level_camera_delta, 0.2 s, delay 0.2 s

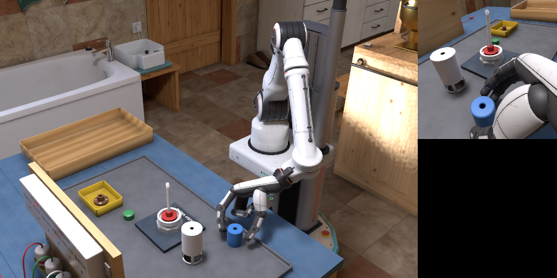R 82 919 1011, -31 76 -57, -87 0 49, 60, tips 21 25 177, 34 107 178, 9 107 178, -14 57 93, -31 56 84. Base. Camera 972, 0 51 86, 100 0 0

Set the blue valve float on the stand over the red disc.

R499502500500500500485t500507500i500492500m500492500r500500499l500500500 B500500500
